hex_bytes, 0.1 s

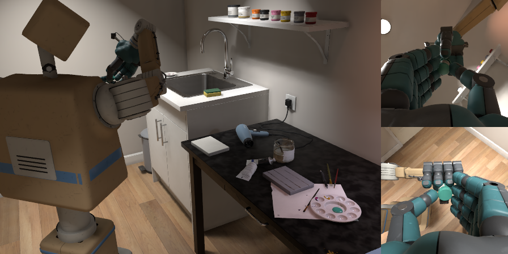R -375 354 1580, -65 76 11, 30 11 95, 29, tips 0 -28 178, 43 27 183, 14 27 183, -14 27 183, -43 27 183. L -405 389 1584, 57 -82 -3, 79 56 -26, 16, tips 0 22 179, 43 -20 183, 14 -20 183, -14 -20 183, -43 -19 183. Camera 1525, -2 37 93, 100 5 0

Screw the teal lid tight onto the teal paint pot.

80080080080181762BD12800800800800800800800800800800800800800800800800800800800800800FDE800800800800800800800800800800800800800800800
